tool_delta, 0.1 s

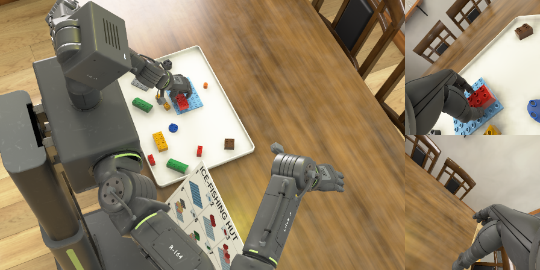R 301 1181 522, 0 100 0, 93 0 36, 81, tips 13 -10 103, 18 89 104, 3 90 105, -11 90 102, -24 88 86. L -18 1569 1003, 0 100 0, -92 0 -38, 16, tips 13 -19 104, 13 -58 105, 6 -38 53, -8 -35 47, -18 -35 43. Base. Camera 2377, 3 88 48, 100 -3 0

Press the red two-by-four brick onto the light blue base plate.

R500500500 L499495508500500497485t501483496i502515495m500500500r500501501l500500500 B500500500
